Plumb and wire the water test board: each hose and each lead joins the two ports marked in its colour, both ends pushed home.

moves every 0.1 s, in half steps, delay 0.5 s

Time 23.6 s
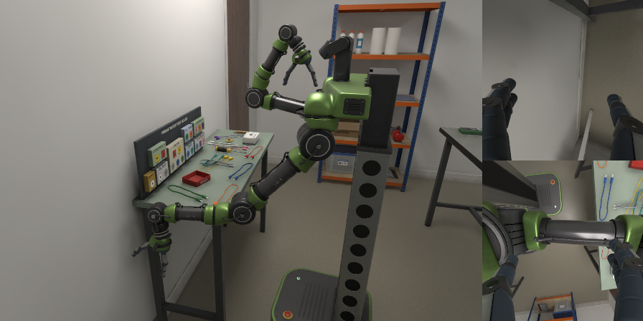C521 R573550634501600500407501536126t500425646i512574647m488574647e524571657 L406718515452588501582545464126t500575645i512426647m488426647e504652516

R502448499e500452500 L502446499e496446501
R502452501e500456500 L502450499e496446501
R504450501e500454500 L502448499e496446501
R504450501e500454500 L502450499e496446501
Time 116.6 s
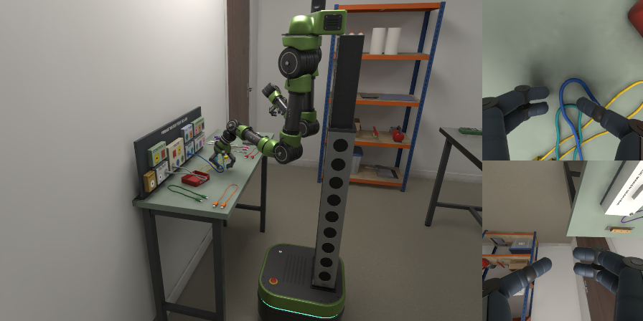C521 R565620760503580560400499506027t500478629i512521631m488521630e594615668 L477660639500600502400500499034t500526630i512475631m488475630e553616575

L501478504t500499500i500501500
L496458514t500497499i500503499m500502500
L483448549500496500500t500499500i500501500m500501500
L471454584501492502500t500497499i500503499m500503499
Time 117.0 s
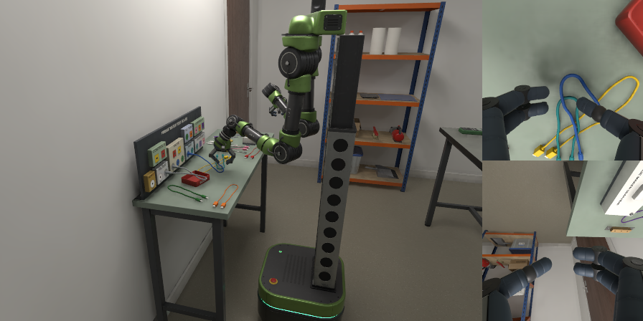C521 R565620760503580560400499506027t500478629i512521631m488521630e594615668 L477657639500600501400500499034t500526630i512475631m488475630e553616575

L459470615501486502500t500497500i500502500m500503500
L454484631503484503500m500501500
L452496638503482503500m500502501
L453506637504482505500t500498500i500502500m500501500
L458520625504484505500t500500501i500501500m500501500
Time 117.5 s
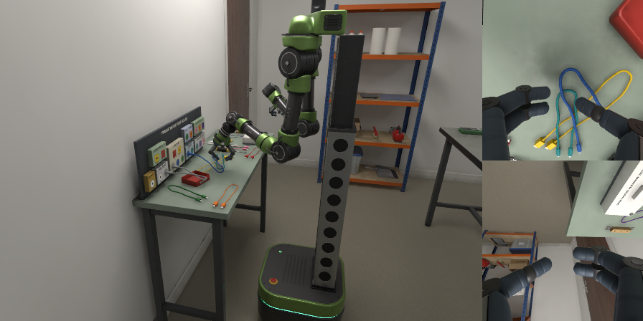C521 R565620760503580560400499506027t500478629i512521631m488521630e594615668 L476651643500600502400500498031t500525629i512477630m488476630e548615582

L463534607503486503500
L476546574t500501500
L485550542
L496538516
